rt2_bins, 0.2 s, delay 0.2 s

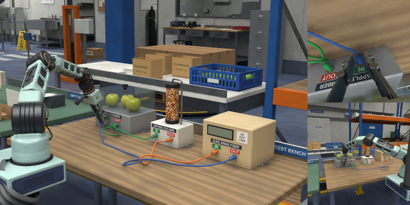R 687 378 57, 44 0 -90, 0 100 0, 27. Base. Camera -744 -1283 651, 72 65 -22, 67 -74 0

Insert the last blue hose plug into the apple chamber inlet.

0 125 128 133 128 128 128 195 128 128 128
